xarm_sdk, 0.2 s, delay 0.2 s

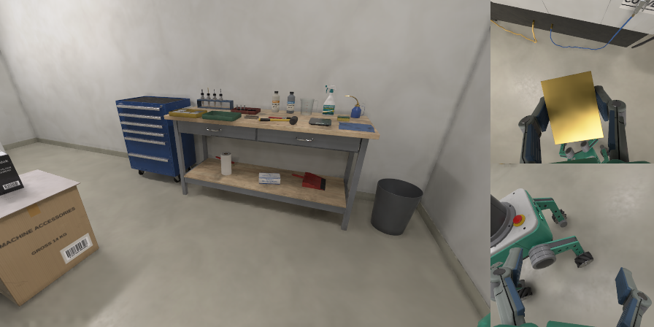R 209 -298 487, 15 69 -71, 74 -55 -38, 116. L 351 842 1127, 8 30 -95, 96 -26 0, 59. Base. Head -20 24. Camera 128 -31 1318, 86 -31 -41, -34 -94 0
right.set_servo_cartesian([209.4, -298.5, 487.2, -151.9, -36.2, 35.8])
right.set_gripper_position(850)
left.set_servo_cartesian([350.8, 842.3, 1127.4, -179.8, -18.3, 74.7])
left.set_gripper_position(432)
base.move(0.0, 0.0, 0.0)
head.move(-20.1, 24.0)

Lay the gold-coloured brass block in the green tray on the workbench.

right.set_servo_cartesian([209.2, -298.0, 487.5, -152.0, -36.2, 35.9])
left.set_servo_cartesian([350.3, 843.3, 1130.1, -179.8, -18.3, 74.7])
left.set_gripper_position(360)
base.move(5.7, -2.2, -0.1)
head.move(-20.0, 24.0)
